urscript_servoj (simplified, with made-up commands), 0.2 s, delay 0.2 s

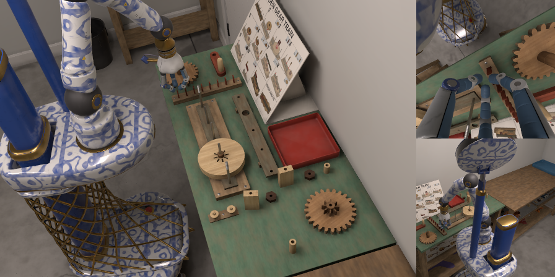R joints -59 14 -24 133 9 34 -13, 317 190 921, 0 -1 -100, 75 66 -1, 14, tips 0 -15 146, 13 8 146, -13 7 146. Torso joints 543. Base. Camera 488 -1097 2092, -5 66 -75, 99 -8 -13
servoj([-1.0242, 0.2510, -0.4110, 2.3282, 0.1539, 0.5928, -0.2303])
rq_move(230)
set_thumb([0.000, -0.015, 0.146])
set_index([0.013, 0.008, 0.146])
set_middle([-0.013, 0.007, 0.146])
set_torso([0.543])
set_base([0.000, 0.000, 0.0000])

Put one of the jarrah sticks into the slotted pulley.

servoj([-1.0235, 0.2970, -0.3834, 2.3084, 0.1956, 0.5684, -0.2270])
rq_move(231)
set_index([0.013, 0.007, 0.147])
set_middle([-0.013, 0.007, 0.147])
